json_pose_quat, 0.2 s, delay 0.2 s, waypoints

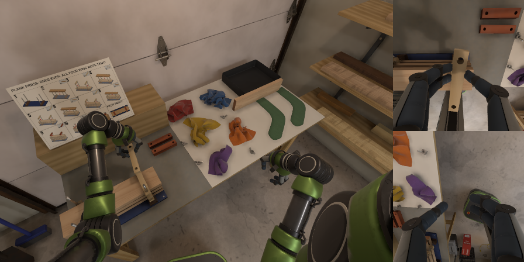R 392 -375 250, 14 1 -99, -90 -42 -13, 40, tips 0 -29 146, 12 28 147, -12 28 147. L 600 178 251, -1 1 -100, 26 -96 -1, 19, tips 0 18 145, 12 -18 146, -12 -18 146. Base. Camera 115 -26 976, 60 -11 -80, -18 -98 -1
{"right": {"position": [0.392, -0.375, 0.250], "rotation": [0.040, -0.841, 0.537, -0.056], "gripper": 0.040, "thumb": [0.000, -0.029, 0.146], "index": [0.012, 0.028, 0.147], "middle": [-0.012, 0.028, 0.147]}, "left": {"position": [0.600, 0.178, 0.251], "rotation": [0.004, -0.991, -0.133, 0.002], "gripper": 0.019, "thumb": [0.000, 0.018, 0.145], "index": [0.012, -0.018, 0.146], "middle": [-0.012, -0.018, 0.146]}, "base": [0.000, 0.000, 0.000]}

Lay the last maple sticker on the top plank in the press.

{"right": {"position": [0.389, -0.369, 0.253], "rotation": [0.037, -0.843, 0.533, -0.060]}, "left": {"position": [0.597, 0.183, 0.252], "rotation": [0.000, -0.991, -0.135, 0.000], "gripper": 0.004, "thumb": [0.000, 0.005, 0.140], "index": [0.012, -0.007, 0.143], "middle": [-0.012, -0.007, 0.143]}, "base": [-0.055, 0.092, 0.045]}
